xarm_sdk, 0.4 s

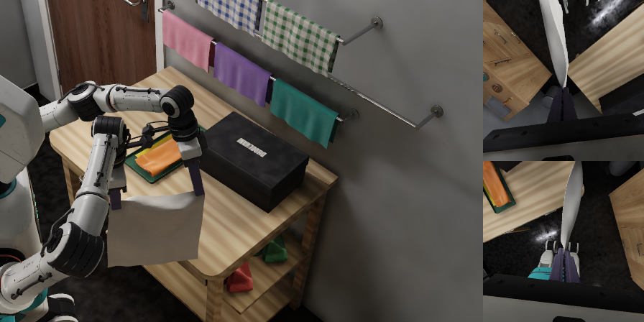R 334 -65 313, 0 9 -100, -8 -99 -9, 3. L 543 -77 311, 15 -22 -96, 11 97 -21, 2. Base. Camera 195 -1113 1480, 29 66 -70, 94 -34 7
right.set_servo_cartesian([333.8, -64.8, 313.4, -174.9, 0.2, -4.4])
right.set_gripper_position(21)
left.set_servo_cartesian([543.1, -77.3, 311.4, -167.9, 9.9, 175.6])
left.set_gripper_position(12)
base.move(0.0, 0.0, 0.0)

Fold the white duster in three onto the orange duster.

right.set_servo_cartesian([333.8, -63.7, 313.3, -174.9, 0.2, -4.4])
right.set_gripper_position(40)
left.set_servo_cartesian([543.8, -75.5, 311.1, -167.9, 9.9, 175.6])
left.set_gripper_position(0)
base.move(0.1, 0.0, 11.8)
